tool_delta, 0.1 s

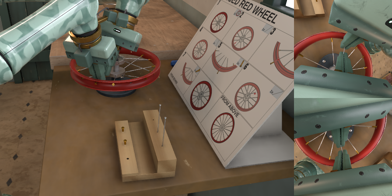R -110 331 668, 12 94 32, 94 0 -35, 3. L -97 326 702, -33 89 -32, -93 -24 28, 0. Base. Camera 406, 2 50 87, 100 -3 0

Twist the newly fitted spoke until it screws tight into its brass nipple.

R500500500500500500497 L501499501522501518500
